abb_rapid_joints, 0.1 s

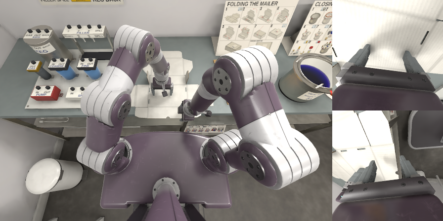R joints -21 -12 70 115 -10 -10 -58, 292 -90 42, 27 14 -95, -96 3 -27, 66. L joints -24 43 20 92 0 25 24, 436 22 15, 1 0 -100, 0 100 0, 93. Torso joints 684. Base. Head 0 66. Camera -4 0 737, 41 0 -91, 0 -100 0
T_ROB_R: MoveAbsJ [-21.3,-11.9,69.5,115.4,-9.9,-10.5,-58.2], vmax, fine, tool0;
T_ROB_R: g_MoveTo 65.9;
T_ROB_L: MoveAbsJ [-24.0,42.8,19.7,92.2,-0.5,25.0,24.2], vmax, fine, tool0;
T_ROB_L: g_MoveTo 92.6;
Set_torso [684.5];
Set_base [0.0,0.0,0.0];
Set_head [-0.1,66.0];

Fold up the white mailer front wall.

T_ROB_R: MoveAbsJ [-16.6,-10.2,72.7,118.6,-14.8,-26.3,-56.2], vmax, fine, tool0;
T_ROB_L: MoveAbsJ [-24.3,44.6,19.0,92.4,-1.7,24.1,25.8], vmax, fine, tool0;
T_ROB_L: g_MoveTo 93.5;
Set_torso [682.1];
